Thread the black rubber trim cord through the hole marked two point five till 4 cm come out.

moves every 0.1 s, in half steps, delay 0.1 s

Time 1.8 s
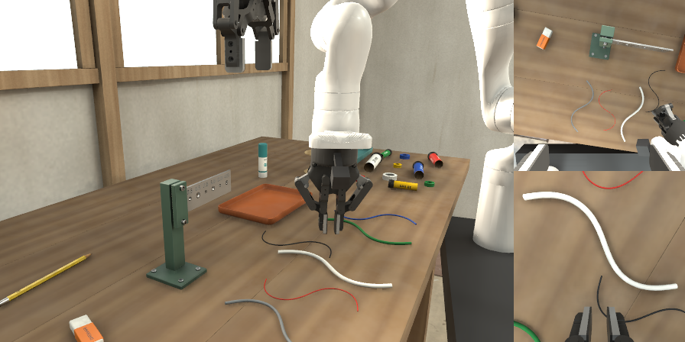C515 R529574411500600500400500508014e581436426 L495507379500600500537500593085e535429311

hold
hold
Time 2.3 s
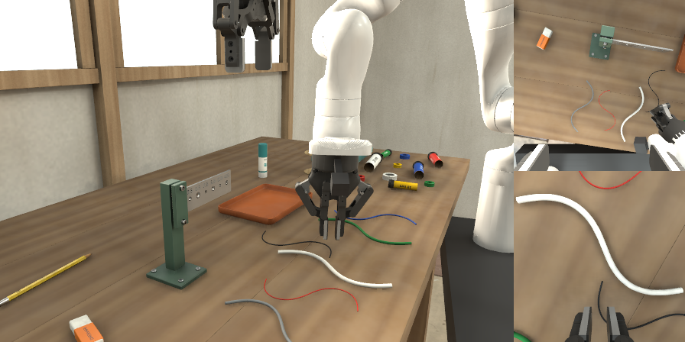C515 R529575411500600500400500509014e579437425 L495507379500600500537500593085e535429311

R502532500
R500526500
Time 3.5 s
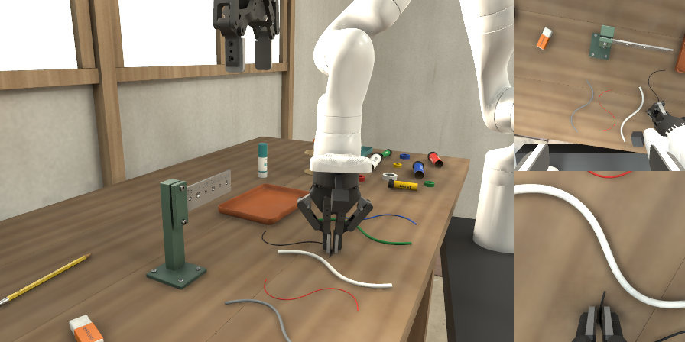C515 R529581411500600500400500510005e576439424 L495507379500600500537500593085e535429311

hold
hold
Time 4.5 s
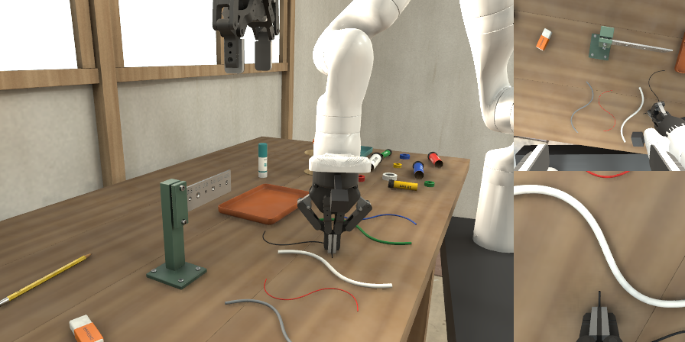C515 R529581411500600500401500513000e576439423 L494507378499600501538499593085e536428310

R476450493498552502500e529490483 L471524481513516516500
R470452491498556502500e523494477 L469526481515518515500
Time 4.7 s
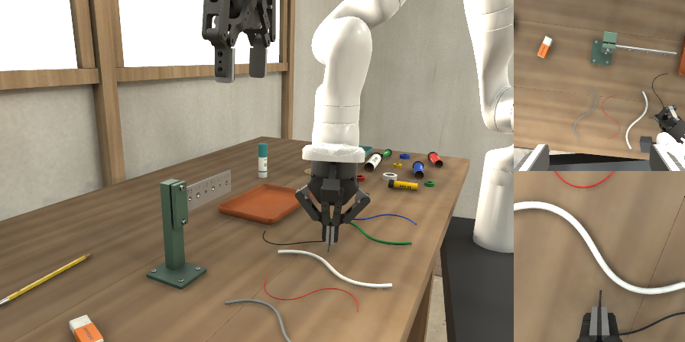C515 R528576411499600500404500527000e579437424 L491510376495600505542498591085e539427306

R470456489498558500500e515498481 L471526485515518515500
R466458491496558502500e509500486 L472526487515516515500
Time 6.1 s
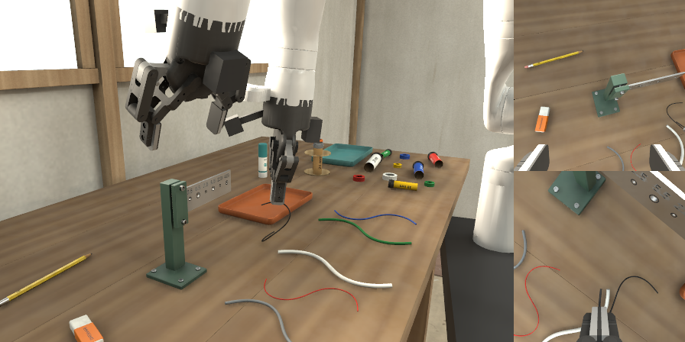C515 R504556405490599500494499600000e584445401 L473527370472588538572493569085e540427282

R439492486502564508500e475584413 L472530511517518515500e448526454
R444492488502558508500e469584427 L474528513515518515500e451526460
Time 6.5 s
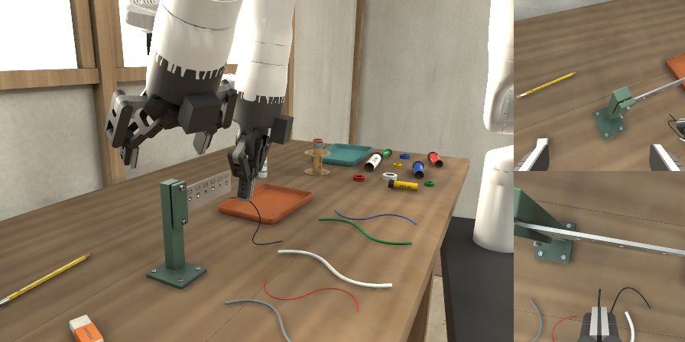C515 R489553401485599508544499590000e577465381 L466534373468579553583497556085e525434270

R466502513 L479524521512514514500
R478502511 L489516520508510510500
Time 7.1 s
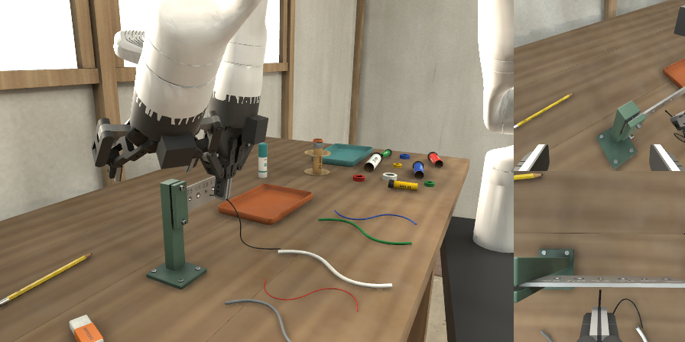C515 R483554403485599508551500586000e572467382 L462538378466571562588500548085e518438269

R500500500 L500502500
hold
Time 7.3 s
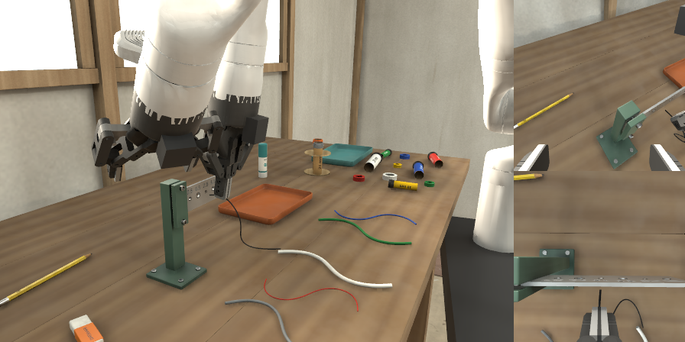C515 R483554403485598508551500586000e572467382 L462538377466571562588500548085e518438269

hold
R496496502
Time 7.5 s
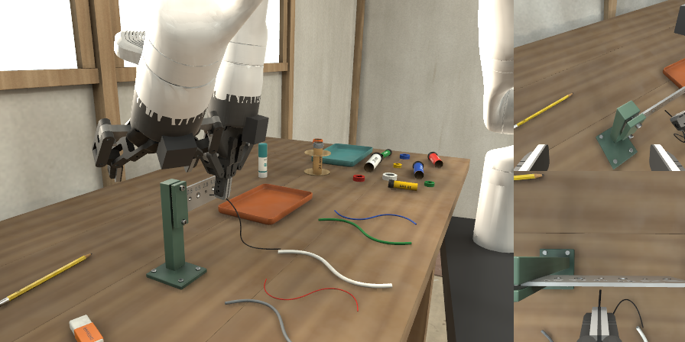C515 R483553403485598508551500586000e572467382 L462538378466571562588500548085e518438270

R494494506
R492496506
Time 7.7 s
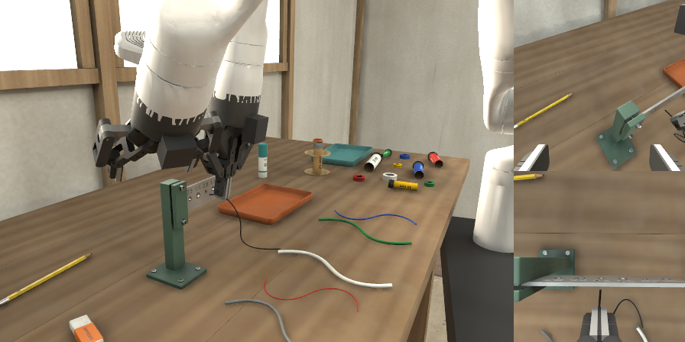C515 R482553403485598508551500586000e572467383 L462538378466571562588500548085e518438270

R494498504
hold
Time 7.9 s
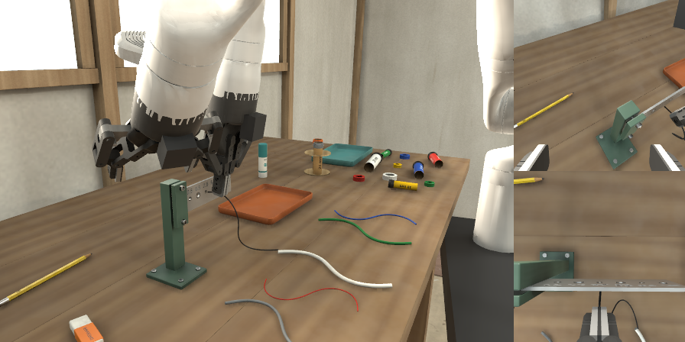C515 R482552404485598508551501586000e571467383 L462538378466571562588500548085e518438270

hold
hold
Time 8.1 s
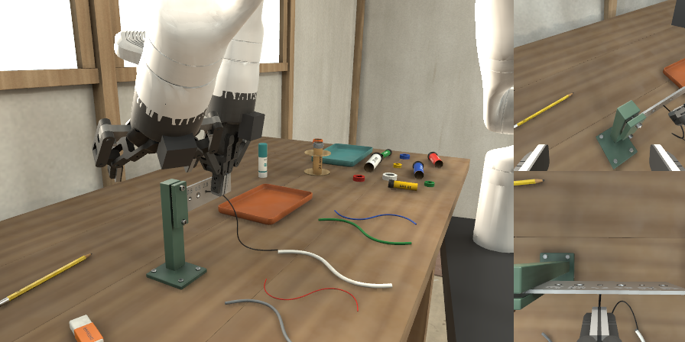C515 R482552404485598508551500586000e571467383 L462538378466571562588500548085e518438270

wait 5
R494502502
R488502504
R486502508
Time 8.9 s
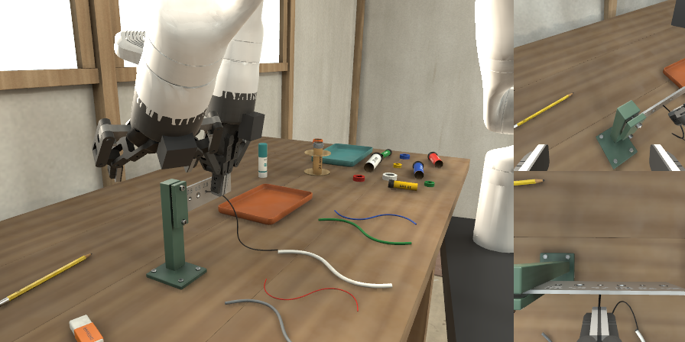C515 R481553404485598508551501586000e570467384 L462538378466571562588500548085e518438270

R490502508
R492502508
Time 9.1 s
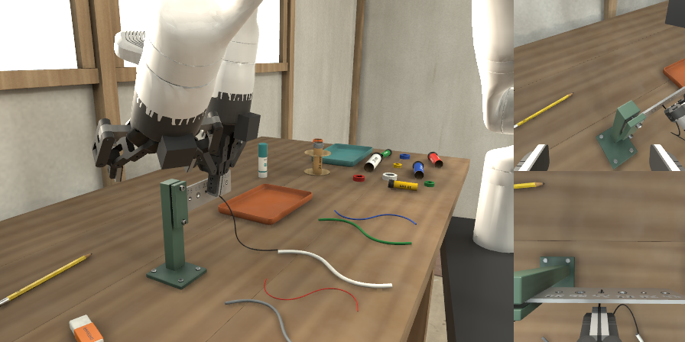C515 R480553405485598508551500586000e569468384 L462538378466571562588500548085e518438270

hold
R498500500
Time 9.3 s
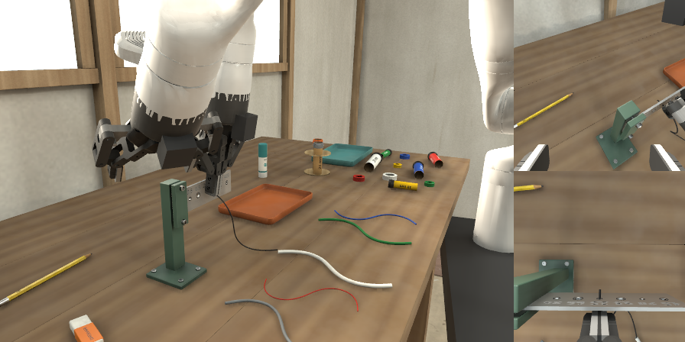C515 R479553406485599508551500586000e568468385 L462538378466571562588500548085e518438270

hold
hold
hold
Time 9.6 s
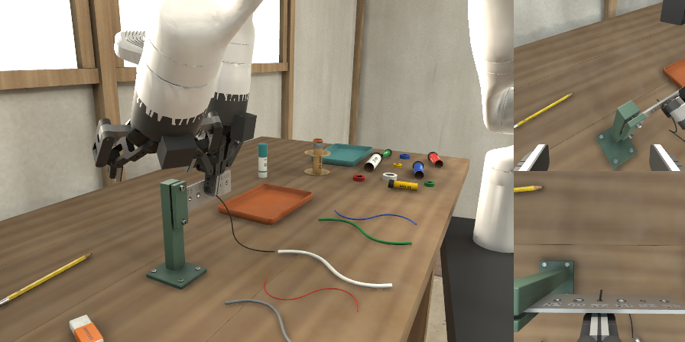C515 R479553406485598508551500586000e568468385 L462538378466571562588500548085e518438270

hold
hold
hold
R500500500500500500514
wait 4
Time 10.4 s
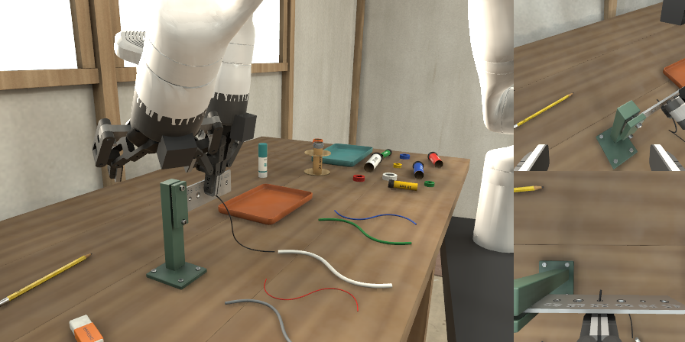C515 R479553406485598508551500586003e568468385 L462538378466571562588500548085e518438270

hold
R500496500 L500498498
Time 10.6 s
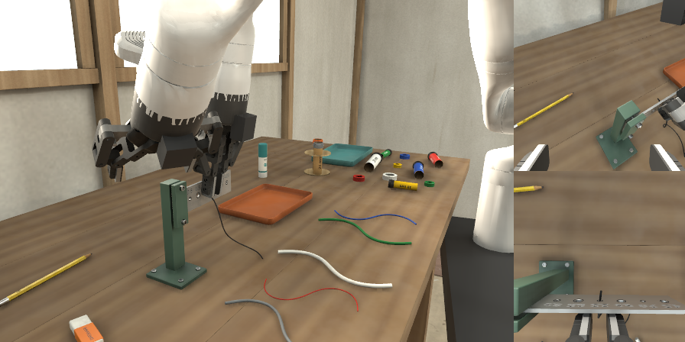C515 R479553406485598508551500586014e568468385 L462538378466571562588500548085e518438270

R502488498 L500494492
R504476498500502500500 L501490484e499510468
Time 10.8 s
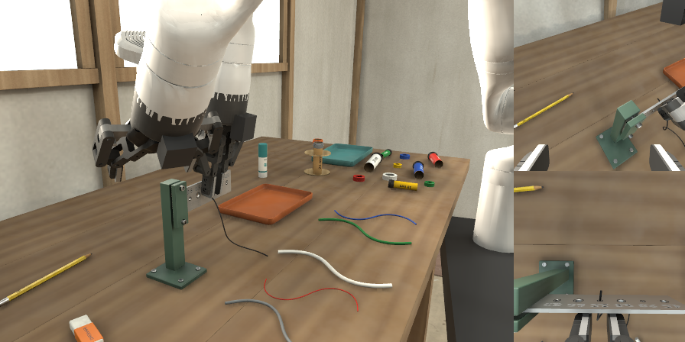C515 R479553406485599508551500586014e568468385 L462538377466571562588500548085e519438268

R504468498500502498500 L503486476e498518452
R500466500498500496500 L503484468e500520444
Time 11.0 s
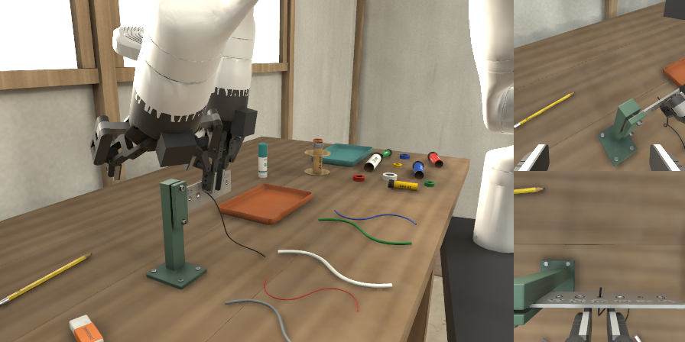C515 R479550406485599509551500586014e568467385 L463537376466571562588500548085e518439266

R490472506496500492500 L501482468e500524442
R480480513496500490500 L501482468e500526442
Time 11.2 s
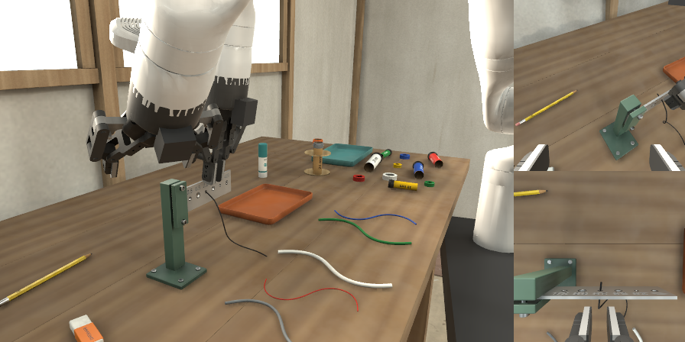C515 R479546406487599507551500586014e566466389 L463535371466571562588500548085e519442257

R473492517494500488500 L503482468e498530440
R469502519492500488500 L503482468e496534442
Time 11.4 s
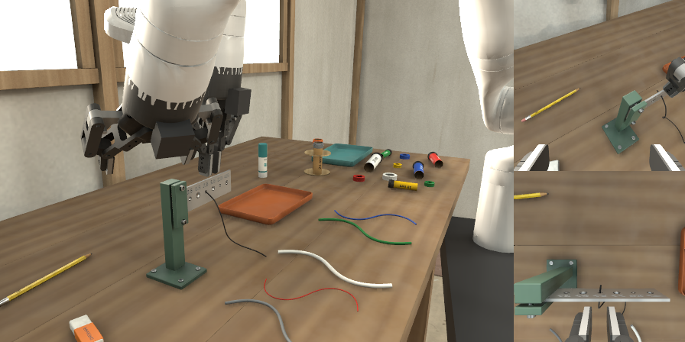C515 R476544407491599506551500586014e560468393 L463532368466571562588500548085e519445251

R473514519492500488500 L501482468e494536444
R482526511494500490500 L501482468e494540444
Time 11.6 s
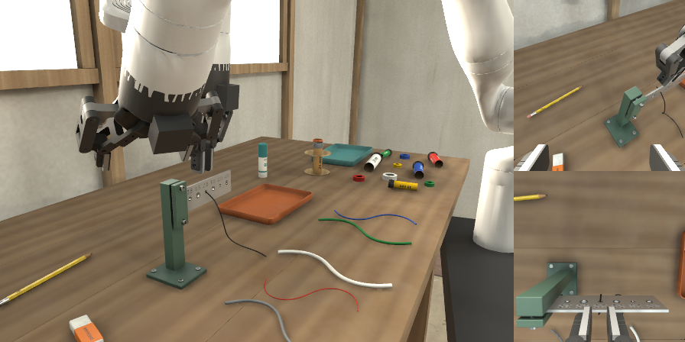C515 R473544410495600503551500586014e553471399 L464530364466571562588500548085e519449244

R494534502496500492500 L503482468e492542446
R500534500 L503482472e492540452
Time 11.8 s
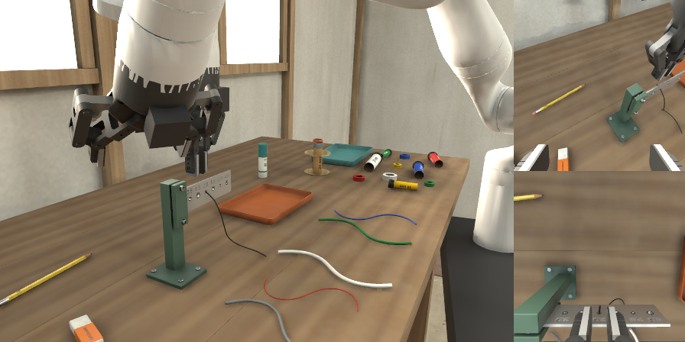C515 R472548410499600501551500586014e550474400 L464528360466571562588500548085e519453238

R504528500498500500500 L501488478e493532466
R506522496 L500494488e493522478
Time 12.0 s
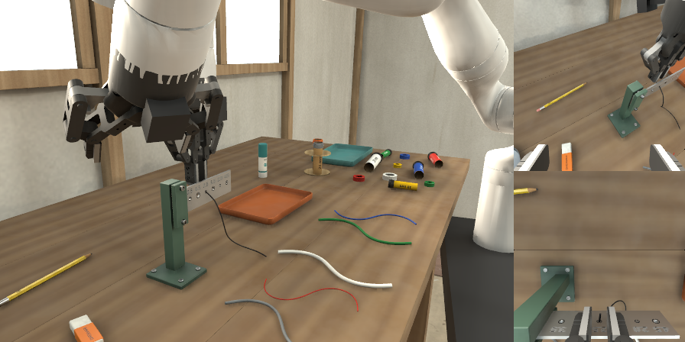C515 R472550410500600501551499586014e550474400 L464527358466571562588500548085e518455236

L500496494
R500502498
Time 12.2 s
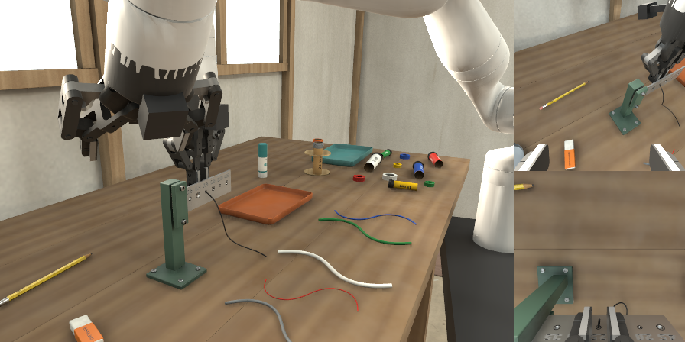C515 R472553410500600500551500586014e550474399 L464526356466571562588500548085e518458233

hold
R500500500
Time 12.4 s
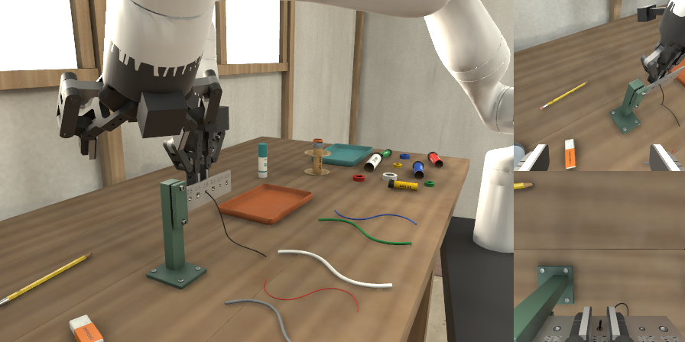C515 R472553410500600500551500586014e550474399 L464526356466571562588500548085e518458233

R500500500500500500486
hold
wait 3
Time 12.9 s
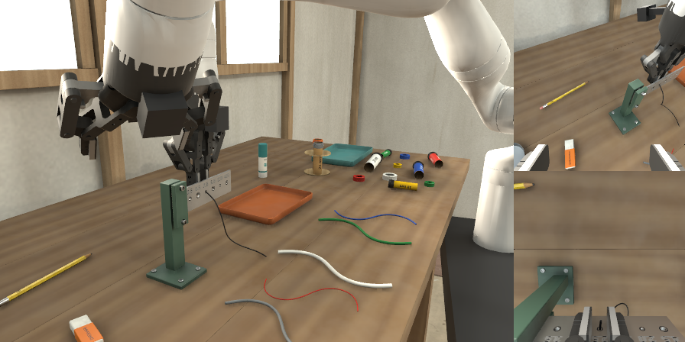C515 R472553410500600500551500586014e550474399 L464526356466571562588500548085e518458233

hold
hold
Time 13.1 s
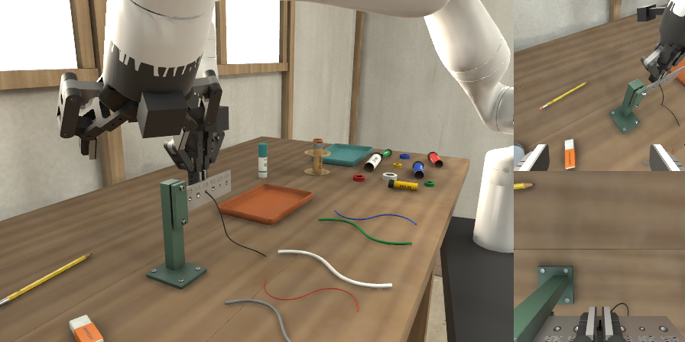C515 R472553410500600500551500586001e550474399 L464526356466571562588500548085e518458233

hold
R498500502
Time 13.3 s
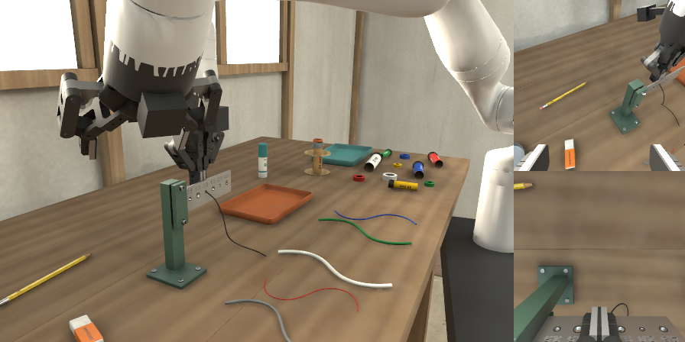C515 R472553410500600500551500586000e550474399 L464526356466571562588500548085e518458233

R494500504502500502500
R486500508504500506500
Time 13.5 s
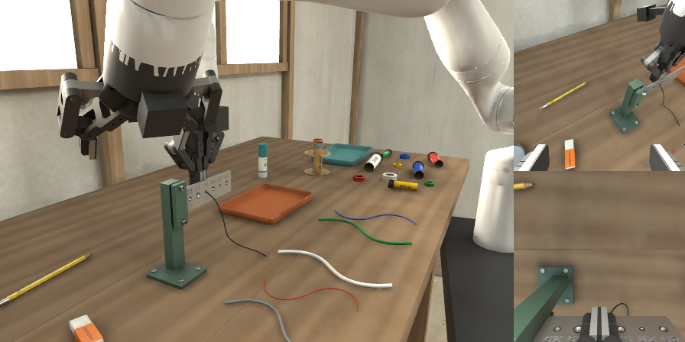C515 R472553410500600500551500586000e550474399 L464526356466571562588500548085e518458233

R482500511504500508500
R478500513504500510500
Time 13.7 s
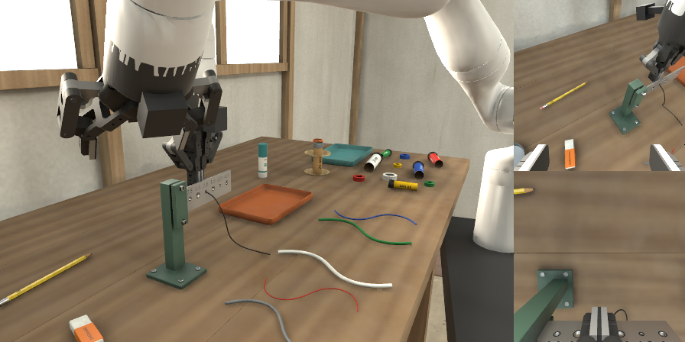C515 R470553411497600502551500586000e551475398 L464526356466571562588500548085e518458233

R478500513506500510500
R482498509506500508500
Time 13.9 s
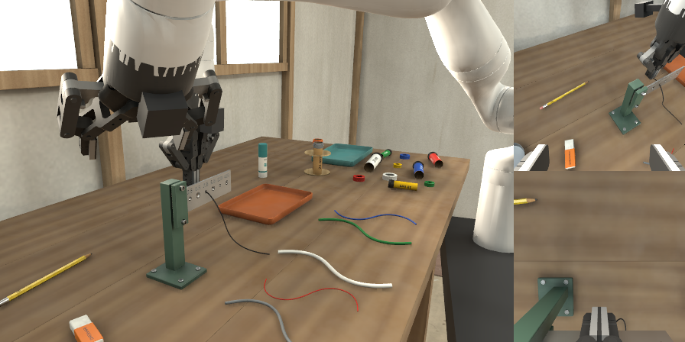C515 R468553413493600504551500586000e551475398 L464526356466571562588500548085e518458233

R488500508504500506500
R490500506
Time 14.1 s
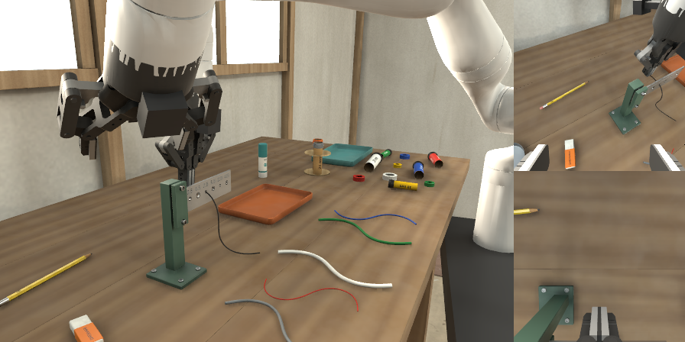C515 R467553413492599505551500586000e551475397 L464526356466571562588500548085e518458233

R496500502500500502500
hold
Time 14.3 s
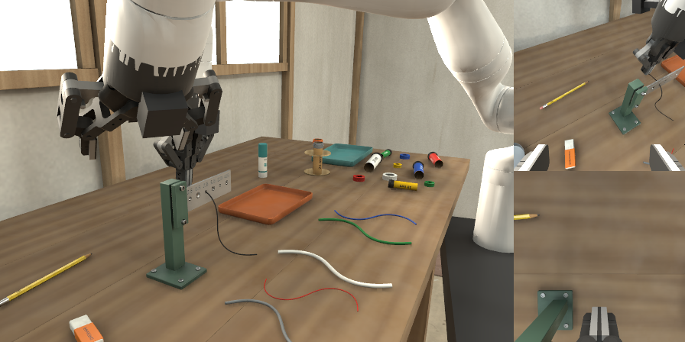C515 R466553414490599506551500586000e551475397 L464526356466571562588500548085e518458233

hold
hold
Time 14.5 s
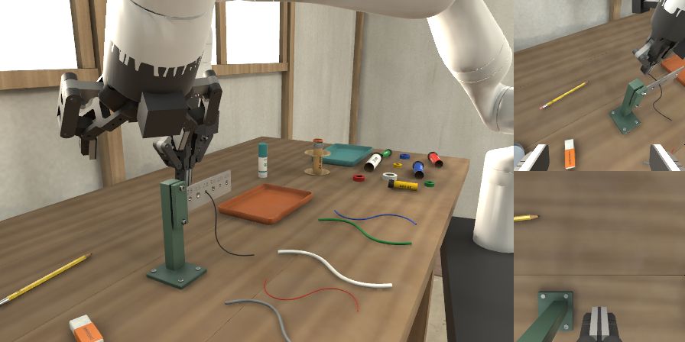C515 R465553414490599506551500586000e551475397 L464526356466571562588500548085e518458233

R500500500500500500514
hold
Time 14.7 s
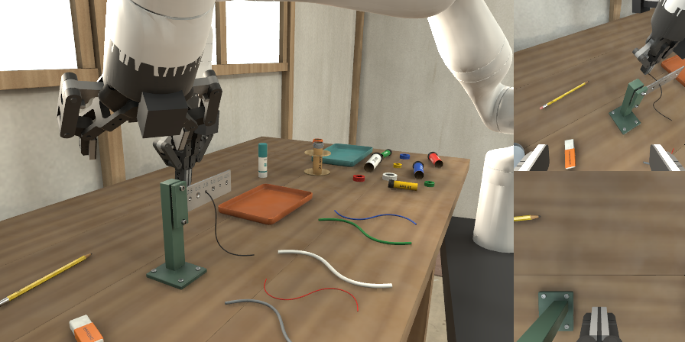C515 R465553414490599506551500586000e551475397 L464526356466571562588500548085e518458233

hold
hold
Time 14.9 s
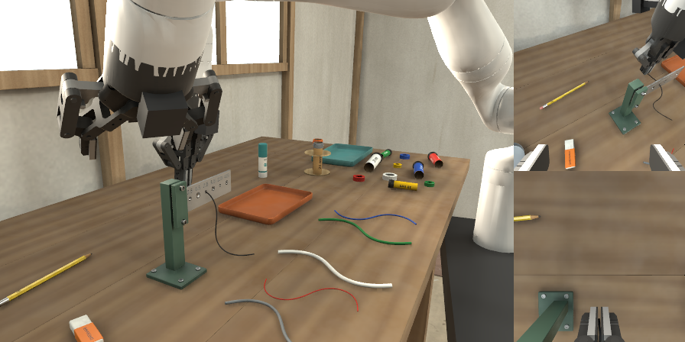C515 R465553414490599506551500586007e551475397 L464526356466571562588500548085e518458233

hold
hold
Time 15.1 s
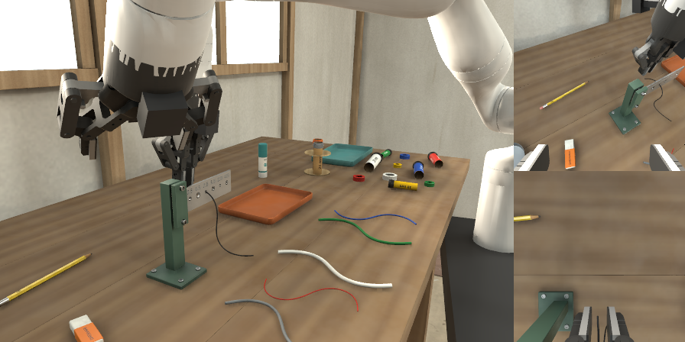C515 R465553414490599506551500586014e551475397 L464526356466571562588500548085e518458233

R500494500500500502540
R500472500502500504540
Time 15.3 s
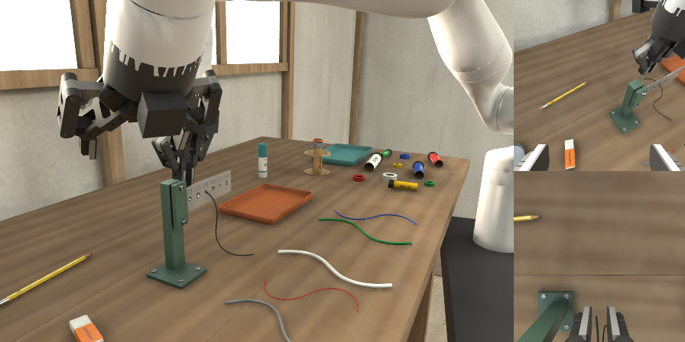C515 R465553414490599506551500586016e551475397 L464526356466571562588500548085e518458233

R500446500504500508540e520482491
R498422498508500512540
